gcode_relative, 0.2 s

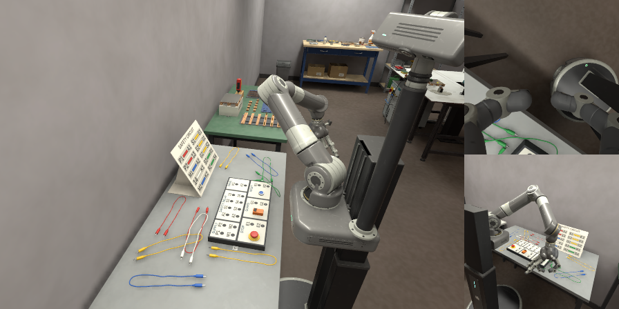R -6 -529 1072, -16 -8 -98, -55 83 3, 22, tips 0 -24 158, 30 125 157, 0 21 160, -30 125 157. Base. Camera 303 886 1844, 10 -85 -51, -99 -13 2

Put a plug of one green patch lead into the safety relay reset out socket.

G91 G1 X24.8 Y1.0 Z-6.3 A-1.2 B2.9 C7.8 S21.9
